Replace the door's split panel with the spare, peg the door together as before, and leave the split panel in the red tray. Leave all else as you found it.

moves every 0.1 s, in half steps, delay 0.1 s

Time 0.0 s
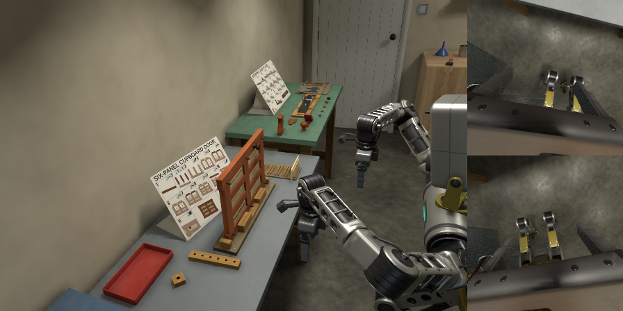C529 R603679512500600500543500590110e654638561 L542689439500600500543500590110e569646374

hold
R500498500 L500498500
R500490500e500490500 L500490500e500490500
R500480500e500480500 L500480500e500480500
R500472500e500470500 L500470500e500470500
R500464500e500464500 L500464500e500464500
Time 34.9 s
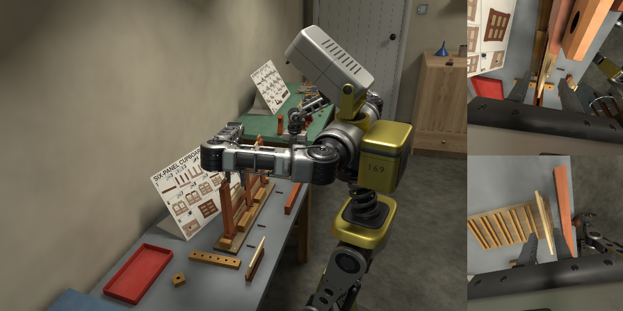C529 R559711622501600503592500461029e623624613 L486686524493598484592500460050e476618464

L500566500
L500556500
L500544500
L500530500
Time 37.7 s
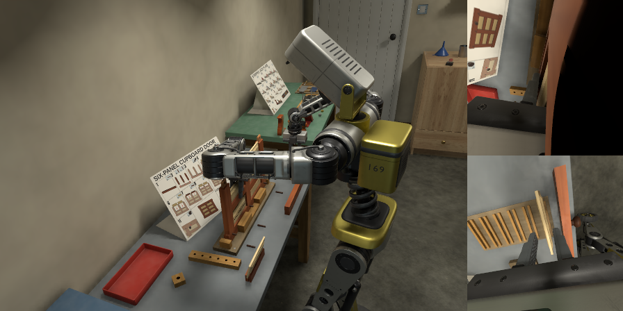C529 R559711622501600503592500461029e623624613 L486697524493598484592500460021e476624465

L500414500e500454488
L500412500500500500500e502456492
L500414500e504456495
L500412500
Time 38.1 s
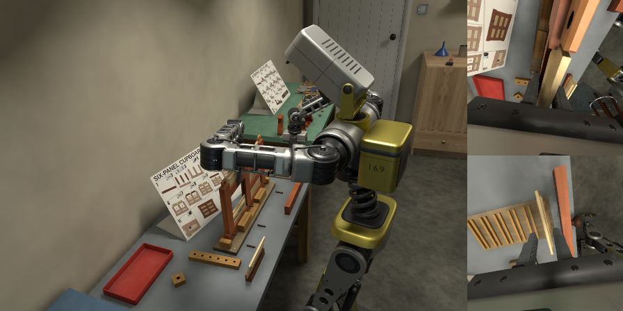C529 R559711622501600503592500461029e623623613 L486679524493599484592500460021e476615463

L500412500
L500412500
L512434492
L536470481
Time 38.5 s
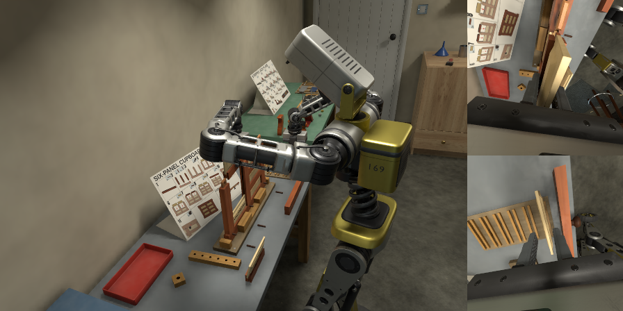C529 R559711622501600503592500461029e623623613 L486660524493599484592500460021e477606462

L548520475e497500485
L545566477e493520490
L536596481e491540497
L532604484e491546501
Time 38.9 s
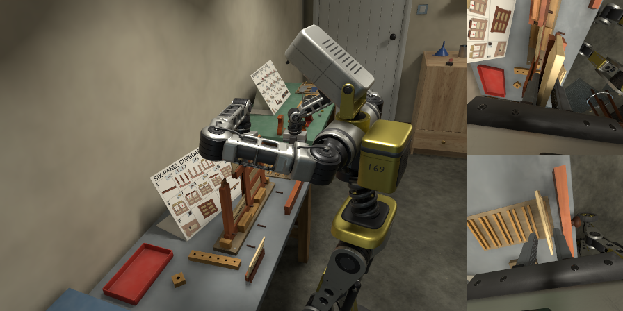C529 R559711622501600503592500461029e623623613 L494663520493598484592501460021e477606460

L532604484
L533602485
L532602486
L531602485
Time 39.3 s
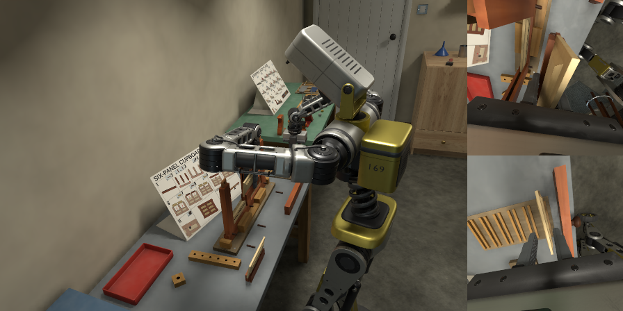C529 R559711622501600503592500461029e623623613 L501685516493598484592500460021e476617461

L532604484
L531602485e507552517
L531602485
L531602485
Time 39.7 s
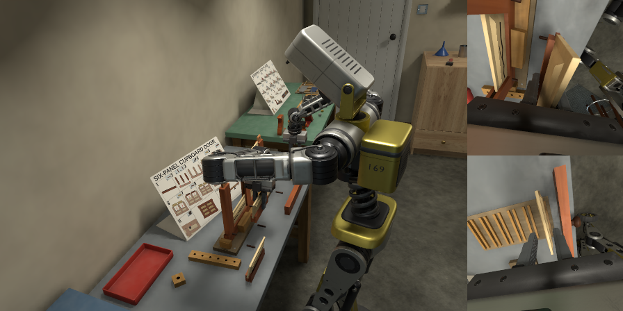C529 R559711622501600503592500461029e623623613 L508708513493598484592500460021e476629464

L526592488
L516574492
L508552494
L503528498
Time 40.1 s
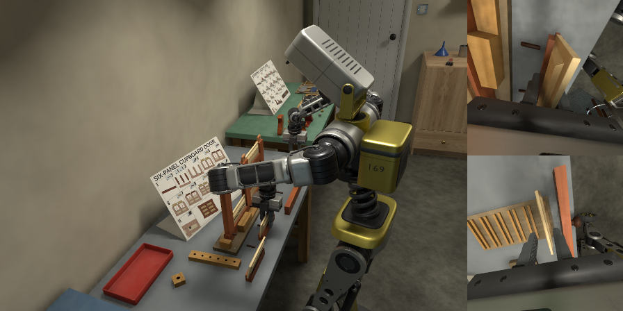C529 R559711622501600503592500461029e623623613 L513728510493598484592500460021e479642467

L500514500
L500512500
L500508500
hold
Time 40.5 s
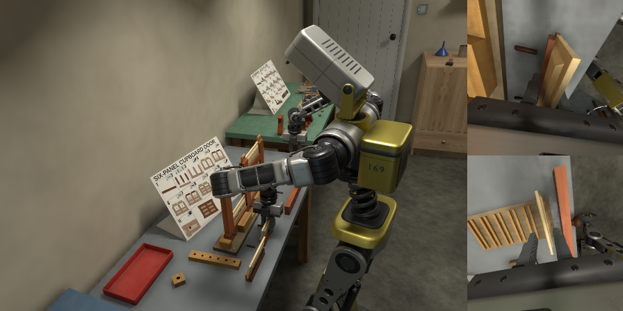C529 R559711622501600503592500461029e623623613 L514733510493598484592500460021e480645467

hold
hold
L500500500
hold
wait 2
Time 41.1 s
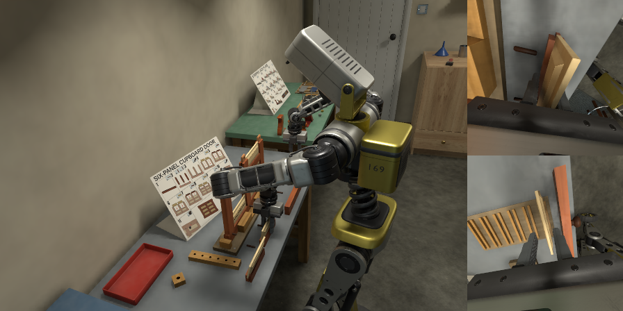C529 R559711622501600503592500461029e623623613 L514734510493598484592500460021e480645468

hold
hold
hold
hold
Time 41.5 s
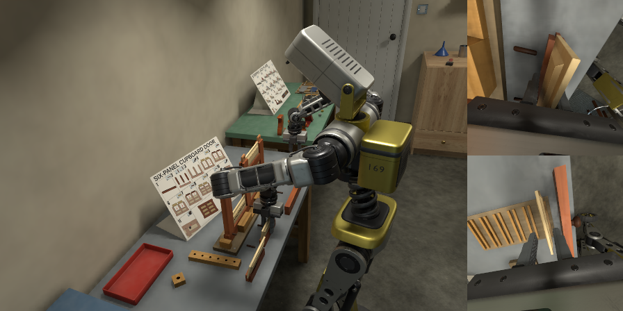C529 R559711622501600503592500461029e623623613 L514734510493598484592500460021e480645468

hold
hold
hold
L500500500502500499529
